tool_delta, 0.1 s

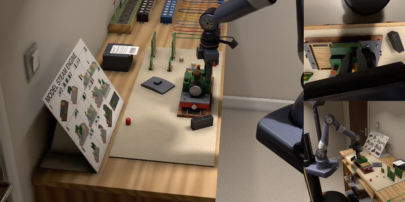R 205 926 1626, 0 100 0, 10 0 -99, 14. Base. Camera 1904, 0 54 84, 100 0 0

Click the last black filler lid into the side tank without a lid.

R500500501500500500494 B500500500
